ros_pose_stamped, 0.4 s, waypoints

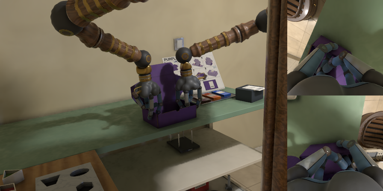R 653 -134 891, -1 -10 -99, -68 73 -7, 0, tips 0 33 118, 15 5 179, 2 29 180, -30 1 181. L 658 101 900, 0 -6 -100, 16 99 -6, 0, tips 0 -35 122, 9 9 179, 0 -23 182, -33 -15 182. Base. Camera -370 563 1299, 89 -38 -25, -41 -91 -9
right_pose: {position: {x: 0.6528, y: -0.1341, z: 0.8909}, orientation: {x: 0.366, y: -0.929, z: 0.045, w: 0.024}}
right_gripper: {position: 0.0000}
right_thumb: {thumb_x: 0.0000, thumb_y: 0.0330, thumb_z: 0.1178}
right_index: {index_x: 0.0145, index_y: 0.0054, index_z: 0.1794}
right_middle: {middle_x: 0.0015, middle_y: 0.0294, middle_z: 0.1803}
right_ring: {ring_x: -0.0301, ring_y: 0.0013, ring_z: 0.1810}
left_pose: {position: {x: 0.6585, y: 0.1008, z: 0.9003}, orientation: {x: 0.078, y: 0.996, z: -0.032, w: 0.004}}
left_gripper: {position: 0.0000}
left_thumb: {thumb_x: 0.0000, thumb_y: -0.0346, thumb_z: 0.1215}
left_index: {index_x: 0.0090, index_y: 0.0094, index_z: 0.1786}
left_middle: {middle_x: 0.0004, middle_y: -0.0227, middle_z: 0.1822}
left_ring: {ring_x: -0.0334, ring_y: -0.0148, ring_z: 0.1822}
base: {forward: 0.0000, left: 0.0000, turn_left: 0.000}

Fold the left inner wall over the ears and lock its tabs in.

right_pose: {position: {x: 0.6517, y: -0.1371, z: 0.8887}, orientation: {x: 0.371, y: -0.927, z: 0.050, w: 0.021}}
right_thumb: {thumb_x: 0.0000, thumb_y: 0.0351, thumb_z: 0.1202}
right_index: {index_x: 0.0084, index_y: 0.0017, index_z: 0.1779}
right_middle: {middle_x: -0.0014, middle_y: 0.0240, middle_z: 0.1763}
right_ring: {ring_x: -0.0271, ring_y: -0.0118, ring_z: 0.1795}
left_pose: {position: {x: 0.6599, y: 0.1031, z: 0.8980}, orientation: {x: 0.071, y: 0.994, z: -0.078, w: 0.008}}
left_thumb: {thumb_x: 0.0000, thumb_y: -0.0344, thumb_z: 0.1210}
left_index: {index_x: -0.0035, index_y: -0.0028, index_z: 0.1720}
left_middle: {middle_x: -0.0002, middle_y: -0.0088, middle_z: 0.1759}
left_ring: {ring_x: -0.0255, ring_y: 0.0029, ring_z: 0.1804}
base: {forward: -0.0001, left: 0.0000, turn_left: 0.000}
